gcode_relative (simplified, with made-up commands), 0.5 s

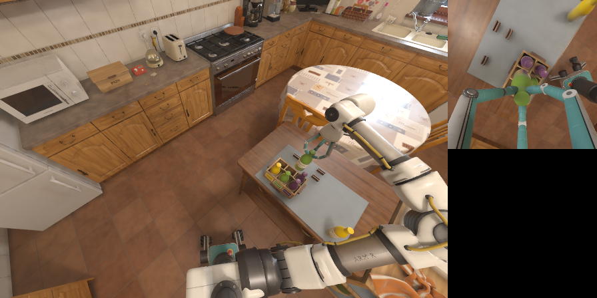R 465 -496 346, -2 1 -100, -57 82 2, 18, tips 0 -15 198, 12 7 198, -15 9 198. Base. Camera 140 -18 980, 54 -6 -84, -13 -99 0

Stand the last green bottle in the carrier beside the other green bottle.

G91 G1 X7.0 Y6.3 Z-40.5 A0.3 B-0.1 C0.0 S21.1
